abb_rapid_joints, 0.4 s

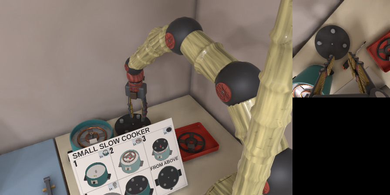R joints -2 42 25 65 1 47 -133, 741 28 126, 0 1 -100, -71 -71 0, 50. Torso joints 273. Base. Camera -181 456 976, 71 -37 -59, -48 -87 -4
MoveAbsJ [-2.1,42.4,24.9,65.3,0.5,47.2,-133.1], vmax, fine, tool0;
g_MoveTo 50.3;
Set_torso [272.7];
Set_base [0.0,0.0,0.0];

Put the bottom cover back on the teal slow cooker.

MoveAbsJ [0.7,48.5,25.7,61.8,0.2,43.3,-127.3], vmax, fine, tool0;
Set_base [0.1,0.0,0.0];
